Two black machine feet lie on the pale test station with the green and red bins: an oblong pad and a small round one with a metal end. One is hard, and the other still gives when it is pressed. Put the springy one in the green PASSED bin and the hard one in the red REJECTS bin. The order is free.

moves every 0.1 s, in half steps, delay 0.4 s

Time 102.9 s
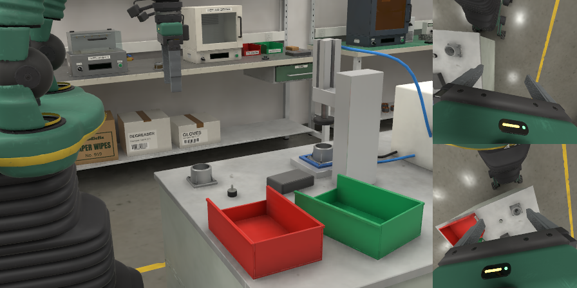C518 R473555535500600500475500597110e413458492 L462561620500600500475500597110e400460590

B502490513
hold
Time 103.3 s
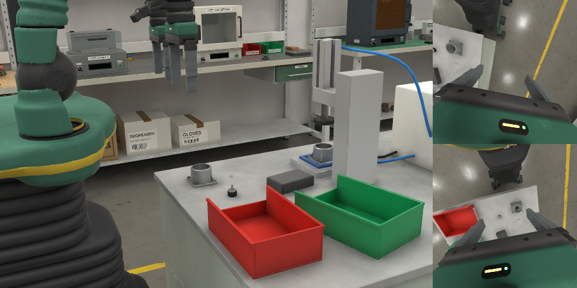C518 R479555533500600500462500593110e427458482 L457561616500600500462500593110e399460577

hold
hold
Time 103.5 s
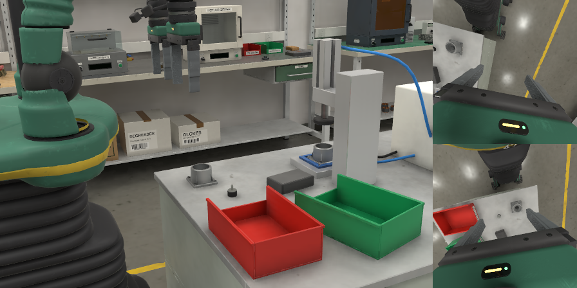C518 R480555533500600500461500592110e429458481 L457561616500600500461500592110e399460575

hold
hold
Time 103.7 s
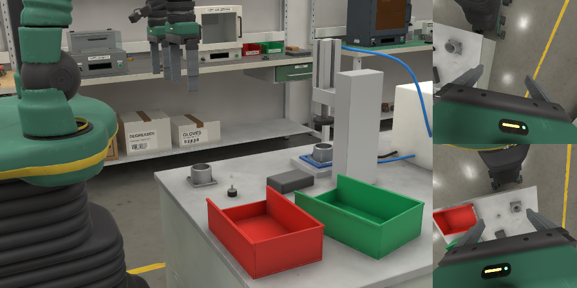C518 R479555534500600500461500592110e429458481 L456561617500600500461500592110e399460575

hold
hold
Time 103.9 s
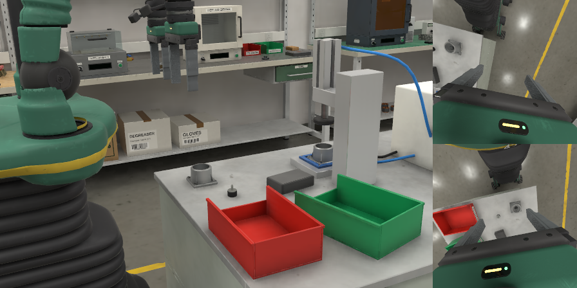C518 R479555535500600500461500592110e429458481 L456561617500600500461500592110e399460575

R518514500502498498500
R543532501
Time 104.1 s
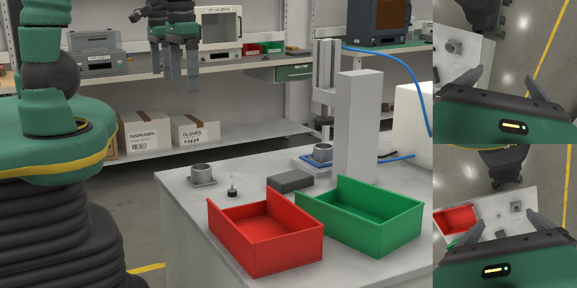C518 R479555534500600500461500592110e429458481 L456561617500600500461500592110e399460575

R564548501503498495500
R578558502503496493500
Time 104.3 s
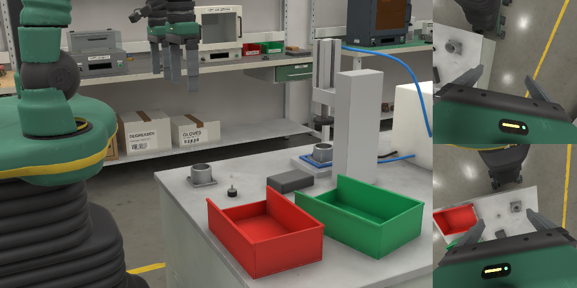C518 R479555534500600500461500592110e429458481 L456561617500600500461500592110e399460575

R582562503502496491500
R582562503504496491500
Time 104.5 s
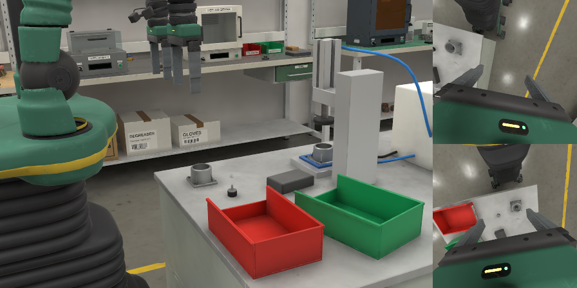C518 R481557534501600500460500592110e430458482 L456561617500600500461500592110e399460575

R582562503504494491500
R582564503504494491500
